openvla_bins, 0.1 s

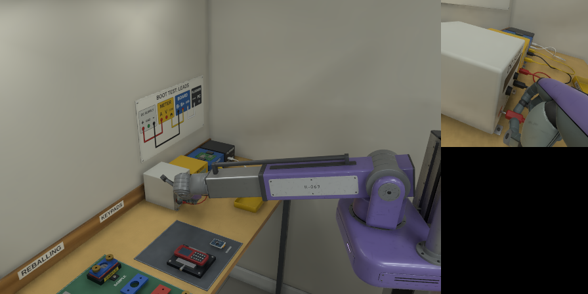R -156 229 1462, -37 73 58, 52 -35 78, 0, tips 17 37 103, 19 58 103, 7 32 71, -8 29 64, -17 31 57. Base. Camera 845, 0 -91 -41

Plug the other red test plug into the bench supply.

127 128 129 128 129 128 0 128 129 127 128 128 128 128 128 128 128 128 128 128 128 128 128 128 128
